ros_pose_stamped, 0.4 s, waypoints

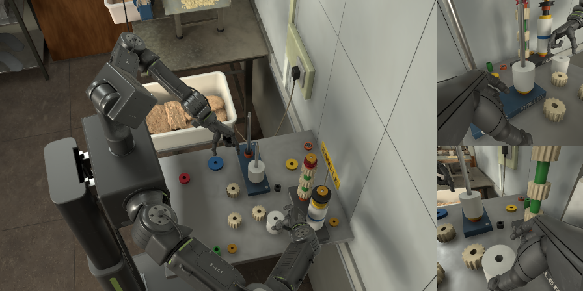R 454 -147 79, -41 48 -77, 76 65 0, 47, tips 13 -1 104, 13 79 105, 5 37 62, -8 34 55, -18 32 50. L 374 139 101, -13 -56 -82, -94 33 -7, 47, tips 13 2 104, 13 -80 105, 5 -36 62, -9 -34 54, -18 -33 50. Base. Camera 91 -784 1476, 16 57 -81, 95 -32 -4
right_pose: {position: {x: 0.4541, y: -0.1469, z: 0.0792}, orientation: {x: -0.397, y: -0.854, z: -0.141, w: 0.305}}
right_gripper: {position: 0.0469}
right_thumb: {thumb_x: 0.0128, thumb_y: -0.0014, thumb_z: 0.1043}
right_index: {index_x: 0.0130, index_y: 0.0793, index_z: 0.1051}
right_middle: {middle_x: 0.0051, middle_y: 0.0369, middle_z: 0.0620}
right_ring: {ring_x: -0.0084, ring_y: 0.0341, ring_z: 0.0552}
right_little: {little_x: -0.0180, little_y: 0.0325, little_z: 0.0502}
left_pose: {position: {x: 0.3738, y: 0.1390, z: 0.1009}, orientation: {x: 0.544, y: -0.783, z: 0.202, w: 0.224}}
left_gripper: {position: 0.0474}
left_thumb: {thumb_x: 0.0127, thumb_y: 0.0021, thumb_z: 0.1043}
left_index: {index_x: 0.0128, index_y: -0.0796, index_z: 0.1052}
left_middle: {middle_x: 0.0054, middle_y: -0.0362, middle_z: 0.0619}
left_ring: {ring_x: -0.0087, ring_y: -0.0345, ring_z: 0.0544}
left_little: {little_x: -0.0181, little_y: -0.0329, little_z: 0.0495}
base: {forward: 0.0000, left: 0.0000, turn_left: 0.000}

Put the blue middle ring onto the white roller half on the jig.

right_pose: {position: {x: 0.4543, y: -0.1469, z: 0.0785}, orientation: {x: -0.397, y: -0.854, z: -0.141, w: 0.305}}
right_thumb: {thumb_x: 0.0128, thumb_y: -0.0012, thumb_z: 0.1043}
right_index: {index_x: 0.0130, index_y: 0.0795, index_z: 0.1051}
right_middle: {middle_x: 0.0051, middle_y: 0.0370, middle_z: 0.0621}
right_ring: {ring_x: -0.0084, ring_y: 0.0342, ring_z: 0.0552}
right_little: {little_x: -0.0178, little_y: 0.0324, little_z: 0.0503}
left_pose: {position: {x: 0.3501, y: 0.1788, z: 0.0324}, orientation: {x: 0.325, y: -0.885, z: 0.114, w: 0.312}}
left_thumb: {thumb_x: 0.0127, thumb_y: 0.0020, thumb_z: 0.1043}
left_index: {index_x: 0.0129, index_y: -0.0789, index_z: 0.1052}
left_middle: {middle_x: 0.0054, middle_y: -0.0362, middle_z: 0.0620}
left_ring: {ring_x: -0.0087, ring_y: -0.0334, ring_z: 0.0557}
left_little: {little_x: -0.0173, little_y: -0.0329, little_z: 0.0500}
